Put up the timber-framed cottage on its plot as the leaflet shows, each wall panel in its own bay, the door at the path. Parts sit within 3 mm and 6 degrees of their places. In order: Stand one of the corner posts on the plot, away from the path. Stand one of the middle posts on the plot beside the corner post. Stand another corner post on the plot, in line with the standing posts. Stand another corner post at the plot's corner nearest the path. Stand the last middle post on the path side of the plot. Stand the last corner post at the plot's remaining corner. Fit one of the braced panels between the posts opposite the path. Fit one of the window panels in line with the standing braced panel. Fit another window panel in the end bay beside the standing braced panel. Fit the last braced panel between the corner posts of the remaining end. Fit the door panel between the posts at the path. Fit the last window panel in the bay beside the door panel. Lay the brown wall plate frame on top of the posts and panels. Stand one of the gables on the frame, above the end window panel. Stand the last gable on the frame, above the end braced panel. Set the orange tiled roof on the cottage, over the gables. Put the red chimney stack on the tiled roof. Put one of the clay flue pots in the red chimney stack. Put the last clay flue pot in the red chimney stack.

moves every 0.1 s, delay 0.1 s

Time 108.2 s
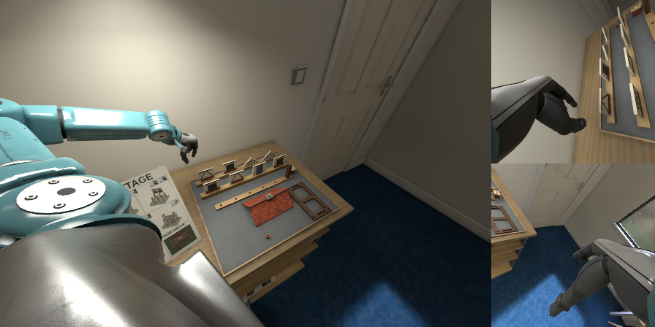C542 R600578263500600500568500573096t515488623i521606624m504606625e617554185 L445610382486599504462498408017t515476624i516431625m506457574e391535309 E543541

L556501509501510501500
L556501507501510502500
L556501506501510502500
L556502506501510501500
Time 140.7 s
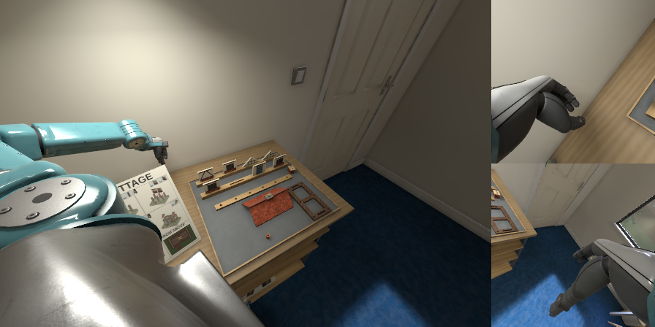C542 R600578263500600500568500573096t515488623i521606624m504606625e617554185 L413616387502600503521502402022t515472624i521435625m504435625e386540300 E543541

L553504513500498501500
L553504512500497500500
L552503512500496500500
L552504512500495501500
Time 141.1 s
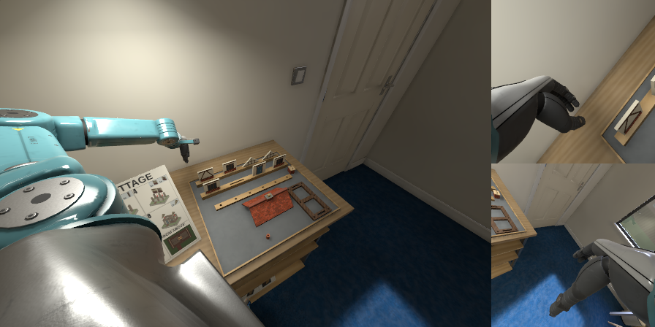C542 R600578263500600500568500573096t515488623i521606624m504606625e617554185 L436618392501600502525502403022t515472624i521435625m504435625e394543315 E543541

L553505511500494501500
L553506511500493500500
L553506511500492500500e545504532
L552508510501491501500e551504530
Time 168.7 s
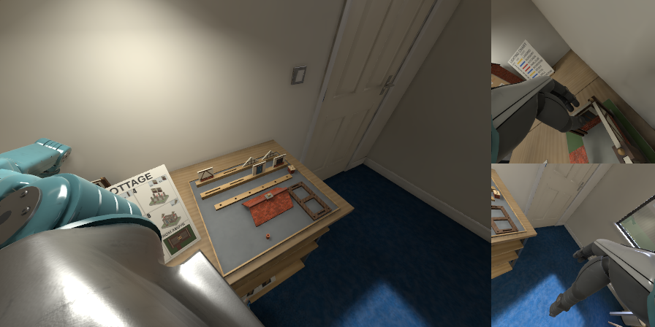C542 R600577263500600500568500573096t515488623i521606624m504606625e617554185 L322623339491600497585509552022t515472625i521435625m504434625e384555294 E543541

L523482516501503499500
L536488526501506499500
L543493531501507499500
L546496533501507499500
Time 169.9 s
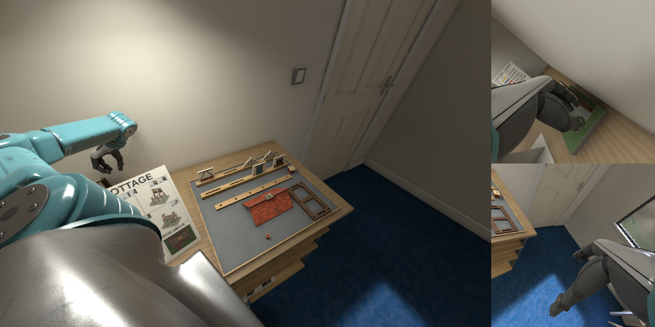C542 R600578263500600500568500573096t515488623i521606624m504606625e617554185 L371615372495600502598505521022t515472625i521434625m504434625e389550306 E543541

L551502525500517499500
L551502522500518499500
L549502519500519499500
L547502515500520499500
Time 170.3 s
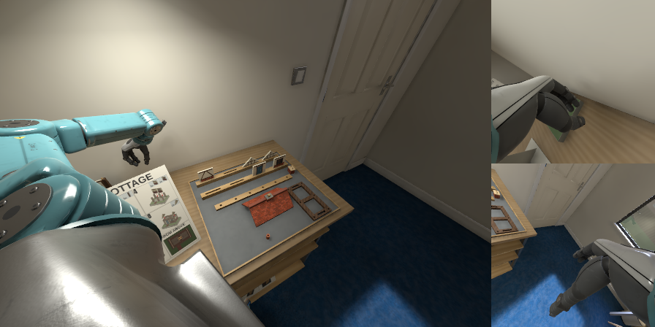C542 R600578263500600500568500573096t515488623i521606624m504606625e617554185 L392615383496600503600504496022t515472625i521434625m504434625e395547315 E543541

L545502513500520500500
L544502510500519500500
L543503507499519499500
L541503505499520499500
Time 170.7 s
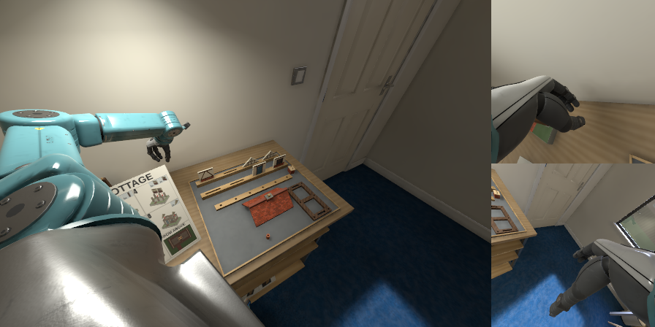C542 R600578263500600500568500573096t515488623i521606624m504606625e617554185 L412616389497600503594504467022t515472625i521434625m504434625e399545321 E543541

L539502503500520500500
L538503501500519500500
L536504499500519500500
L536504498500520500500
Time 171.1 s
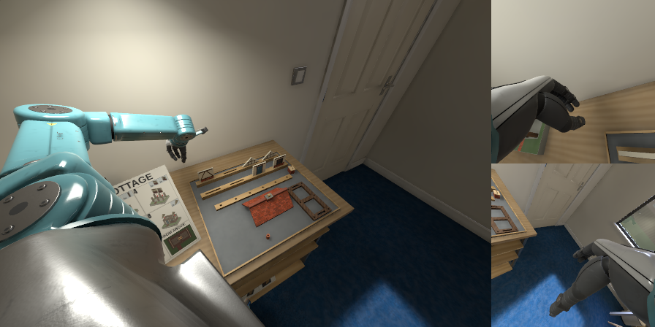C542 R600578263500600500568500573096t515488623i521606624m504606625e617554185 L429618390498600503581503441022t515472625i521434625m504434625e403544324 E543541

L535504497500520500500
L534506495499519501500
L533507494499519501500
L527510495500515500500
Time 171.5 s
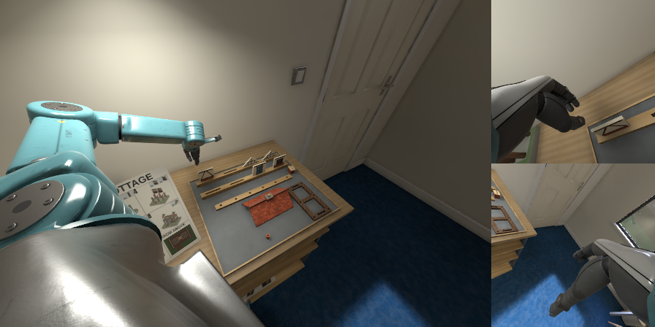C542 R600578263500600500568500573096t515488623i521606624m504606625e617554185 L444620389498600503560504420022t515472625i521434625m504434625e406544327 E543541

L516514496500509500500
L507512498500504499500
L502506500
hold
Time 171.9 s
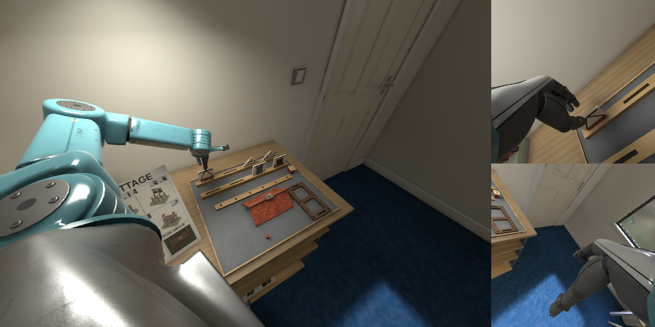C542 R600578263500600500568500573096t515488623i521606624m504606625e617554185 L452624387498600503547504412022t515472625i521434625m504434625e409545329 E543541

L500500500500500500500
hold
hold
L500506500
L500512501
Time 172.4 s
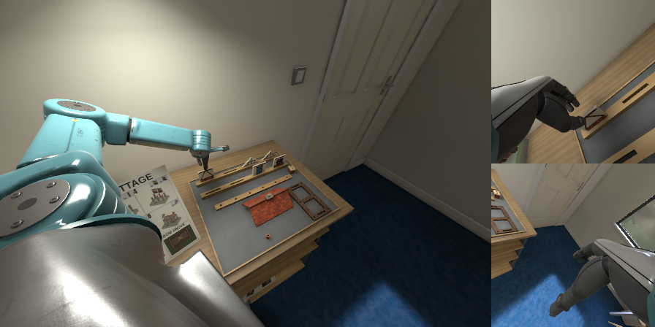C542 R600578263500600500568500573096t515488623i521606624m504606625e617554185 L452625387499600503547504412022t515472625i521434625m504434625e409545329 E543541

L500517501
L500519501500501500500
L499520501
L500518500
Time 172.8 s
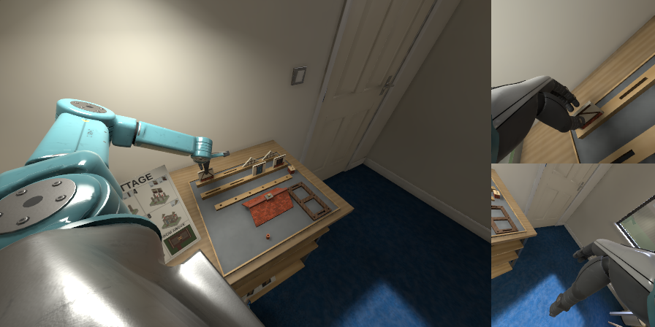C542 R600578263500600500568500573096t515488623i521606624m504606625e617554185 L452632387498600503546504411022t515472625i521434625m504434625e411546331 E543541

L500516500
L500513500
L500507500
hold
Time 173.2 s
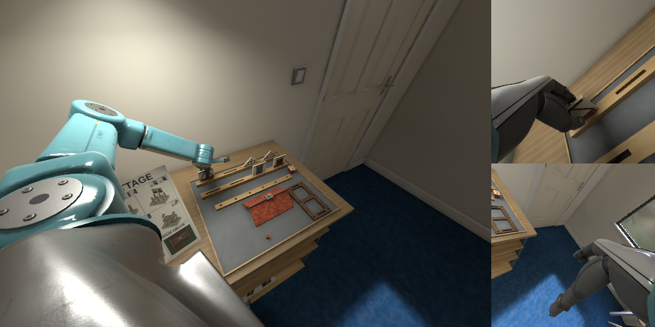C542 R600578263500600500568500573096t515488623i521606624m504606625e617554185 L452639387499600503546504411022t515472625i521434625m504434625e414547333 E543541

hold
L500500500t500496500i500503500m500503500
Lt500494500i500505500m500505500
Lt500494500i500505500m500505500
Lt500494500i500505500m500506500
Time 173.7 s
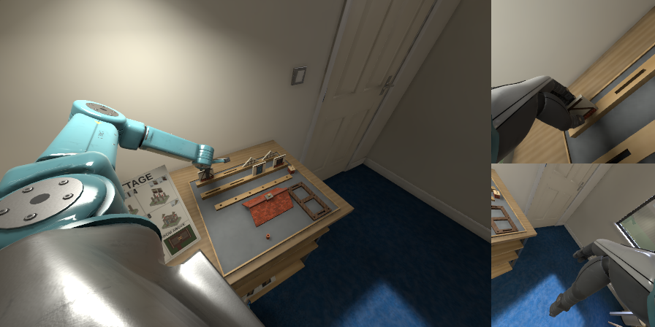C542 R600578263500600500568500573096t515488623i521606624m504606625e617554185 L452639387499600503546504411015t515468625i521438626m504438626e415548333 E543541

Lt500494500i500505500m500506500
Lt500494500i500505500m500506500
Lt500494500i500506500m500506500
Lt500499500i500506500m500501500
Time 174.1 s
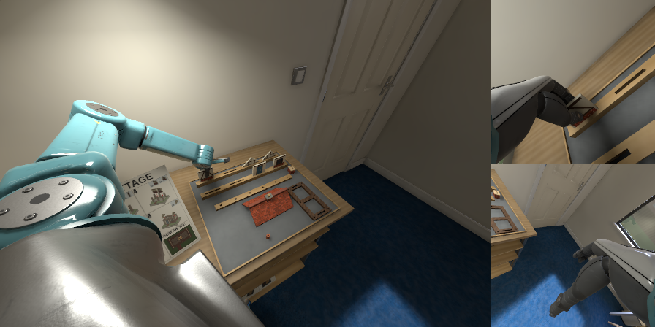C542 R600578263500600500568500573096t515488623i521606624m504606625e617554185 L452639387499600503546504411004t515462625i521443626m504444626e415548333 E543541

Lt500495498i499502499m501502499
Lt501489496i499504498m501503498
Lt502484494i499506496m501505497
Lt502483494i499509496
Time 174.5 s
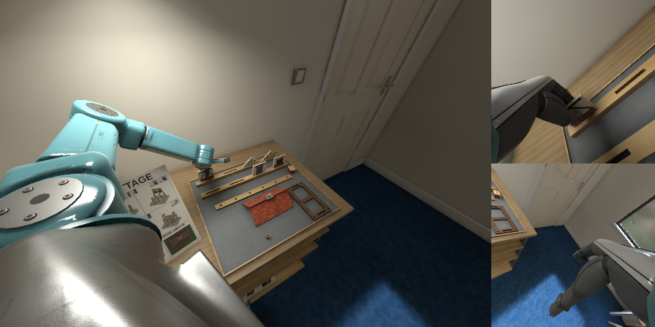C542 R600578263500600500568500573096t515488623i521606624m504606625e617554185 L452639387499600503546504411002t515461625i521444626m504444626e415548333 E543541

L500499500t502485495
L500494500m500506497
L500488500
L500480500
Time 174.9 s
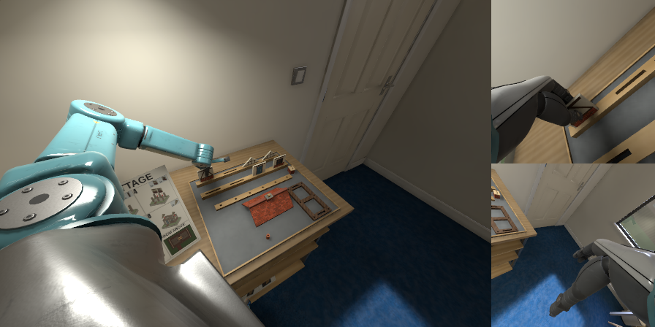C542 R600578263500600500568500573096t515488623i521606624m504606625e617554185 L452637387499600503546504411001t515461625i520445625m504444625e414547333 E543541

L500475500
L500478500
L500485500
L500492500
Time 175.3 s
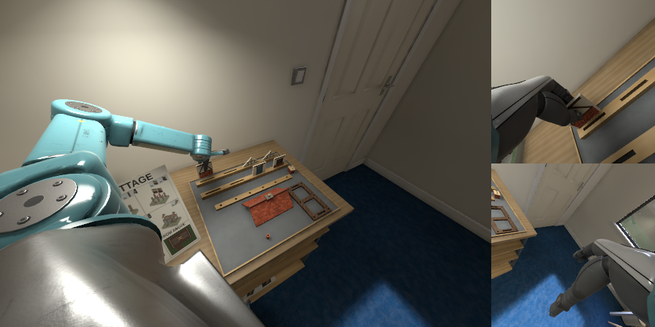C542 R600578263500600500568500573096t515488623i521606624m504606625e617554185 L453628387499600504546504411001t515461625i520444625m504445625e410546330 E543541

hold
hold
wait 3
L495493498500497500500
L489486496500493501500
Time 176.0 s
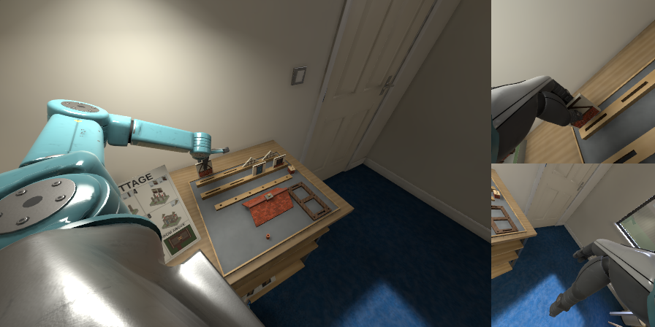C542 R600578263500600500568500573096t515488623i521606624m504606625e617554185 L452627387499600503546504411001t515461625i520444625m504445625e409545330 E543541

L478481492500488501500
L468480488500483500500
L462480487501480500500
L459481487500480501500
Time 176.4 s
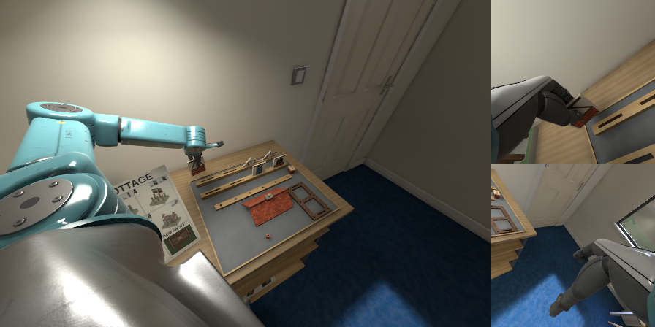C542 R600578263500600500568500573096t515488623i521606624m504606625e617554185 L444620384498600503560504420001t515461625i520444625m504445625e403544325 E543541

L456482487500480501500
L453483487500480501500e481504475
L451484487500480501500
L450484487500480501500
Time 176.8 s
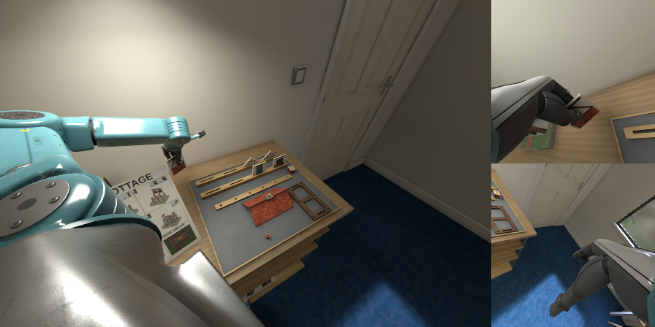C542 R600578263500600500568500573096t515488623i521606624m504606625e617554185 L425612378496600503581505442001t515460625i520444625m504445625e395545315 E543541

L448485488500480501500
L447486488499480501500
L448487488499480501500
L450489488500481501500e490504482
